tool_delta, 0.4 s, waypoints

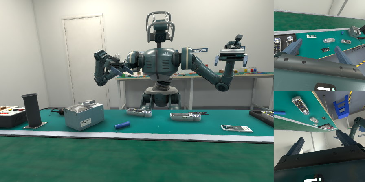R -64 47 803, 76 52 -39, 45 0 89, 110. L 469 17 718, -52 48 -70, -82 -8 56, 110. Base. Camera 1019, -1 19 98, 100 4 0

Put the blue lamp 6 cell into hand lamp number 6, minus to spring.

R500499501500500500500 L500499502500500500500 B574487547
